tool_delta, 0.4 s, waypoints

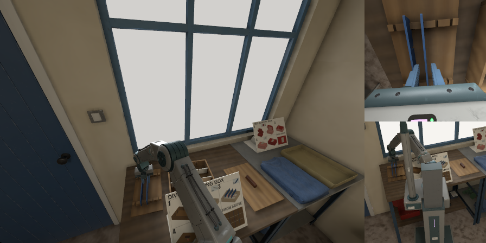R -245 744 543, 0 100 0, 98 0 21, 27. Base. Camera 1633, 0 47 88, 100 0 0

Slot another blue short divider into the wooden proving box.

R499501545 B500500500
